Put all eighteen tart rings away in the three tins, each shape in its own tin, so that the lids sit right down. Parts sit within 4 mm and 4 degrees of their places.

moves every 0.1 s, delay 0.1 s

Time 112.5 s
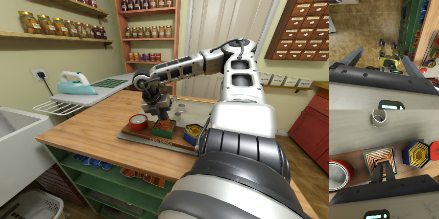C529 R495570350535591520592470473010e547503339 L404483230500600500550500587110e443463180 E441530

R498489493
R499496497
hold
hold
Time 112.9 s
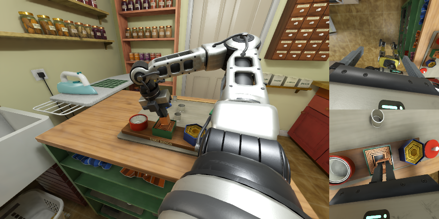C529 R495566348535591520592471473010e546502338 L404483230500600500550500587110e443463180 E441530

hold
R503509505500499500500
R505516509501498500500
R503515507
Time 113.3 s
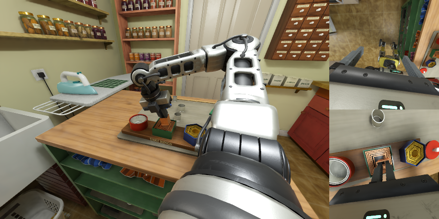C529 R495568350535591521592471474010e547503338 L404483230500600500550500587110e443463180 E441530

R501509502
R500508500
R500509500
R500507500
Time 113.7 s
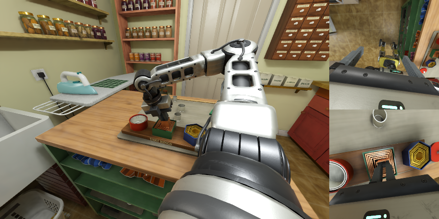C529 R496572351535591522592471474010e547505339 L404483230500600500550500587110e443463180 E441530

hold
hold
hold
R500497500
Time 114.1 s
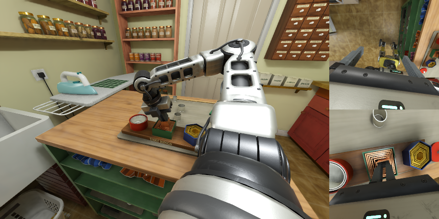C529 R496573351535591522592470474010e546505340 L404483230500600500550500587110e443463180 E441530

R500489499
R499482495500500501500
R498481491
R498488493
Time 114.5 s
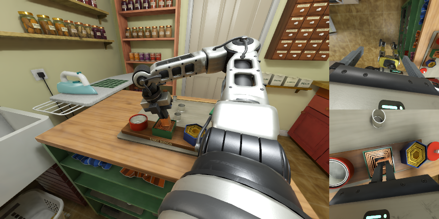C529 R495567349534592521592471475010e547503338 L404483230500600500550500587110e443463180 E441530

hold
R500500500
hold
hold
R501507504
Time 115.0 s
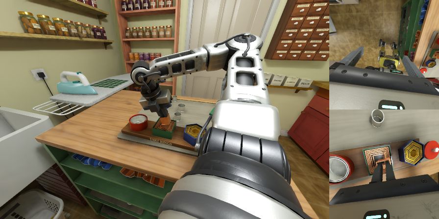C529 R495566348534591521592471475010e547502338 L404483230500600500550500587110e443463180 E441530

R503513508
R503511507
R502506505
R501505502
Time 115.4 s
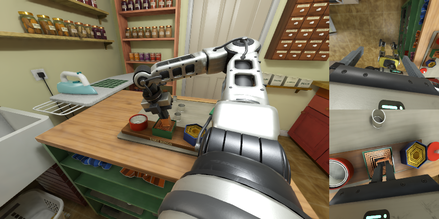C529 R496569350534591521592471475010e548504338 L404483230500600500550500587110e443463180 E441530

R500505501
R500508500
R500510499
R500507499
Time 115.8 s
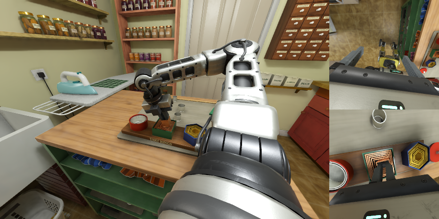C529 R496572351534591521592471475010e548505339 L404483230500600500550500587110e443463180 E441530

R500504500
hold
hold
R500496500
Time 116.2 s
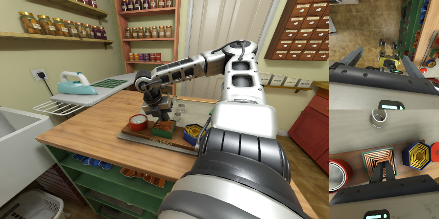C529 R496573351535591521592471475010e547505339 L404483230500600500550500587110e443463180 E441530

R500488499e504500498
R499482495e503495497
R498482491e499487494
R499488493e498487494
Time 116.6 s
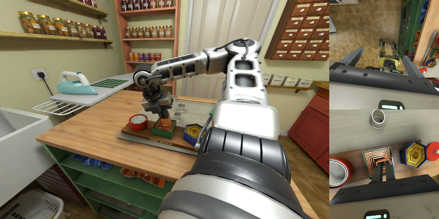C529 R496567349534592521592471475010e548505338 L404483230500600500550501587110e443463180 E441530

R499496497
hold
hold
hold
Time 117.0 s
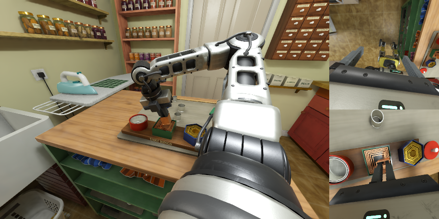C529 R496565348534591521592471475010e548501337 L404483230500600500550500587110e443463180 E441530

hold
R500494500
R503490502e502491494
R514496515e513496492
R526506530e525510493
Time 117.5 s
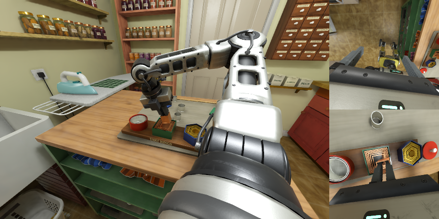C529 R496563348534591521592471475010e548500336 L404483230500600499550501587110e443463180 E441530

R534511538500500501500e528515492
R535514540
R529521533
R522530523501500500500
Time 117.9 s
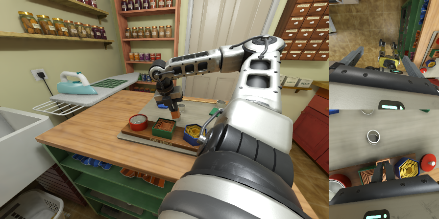C529 R510568365533592521593472474010e560504332 L404483230500600500550500587110e443463180 E441530

R512539513
R504542505
R500531500
R499516499
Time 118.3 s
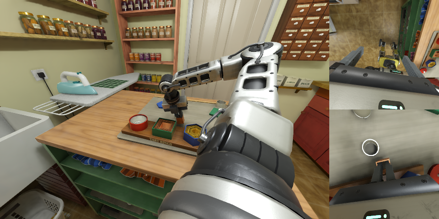C529 R515583370533592521593472474010e560508334 L404483230500600500550500587110e443463180 E441530

hold
hold
hold
R500504500499500500495
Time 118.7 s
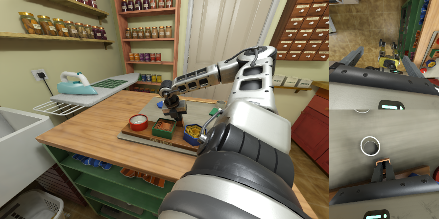C529 R515586370533592522593473474010e559509335 L404483230500600500550500587110e443463180 E441530

R500504500499500500495
R500502500
hold
R500490500
